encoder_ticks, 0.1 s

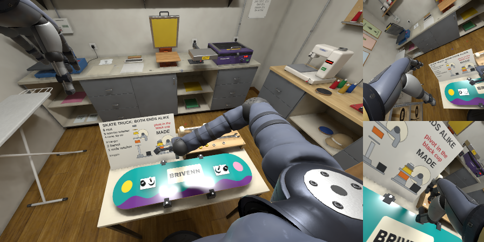R joints 74 42 -116 107 23 -69 110, 508 -202 978, 1 -3 -100, 96 -30 2, 27, tips 16 18 106, 17 75 107, 6 43 75, -10 40 66, -21 39 59. L joints 129 26 -83 101 93 -97 75, 468 48 1504, 0 0 -100, -100 0 0, 96, tips 15 12 123, 21 -106 124, 4 -106 125, -13 -107 122, -28 -104 102. Torso joints 914. Base. Camera 123 -38 1629, 64 -33 -70, -46 -89 0
2889,2521,728,3265,2315,1262,3304,27,16,18,106,17,75,107,6,43,75,-10,40,66,-21,39,59,3510,2349,1104,3193,3104,941,2896,96,15,12,123,21,-106,124,4,-106,125,-13,-107,122,-28,-104,102,914,0,0,2048

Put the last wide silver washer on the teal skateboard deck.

2906,2592,713,3211,2311,1374,3254,27,16,18,106,17,75,107,6,43,75,-10,40,65,-21,39,59,3510,2348,1103,3192,3104,941,2896,96,15,12,123,21,-106,124,4,-106,125,-13,-107,122,-28,-104,102,914,0,0,2048
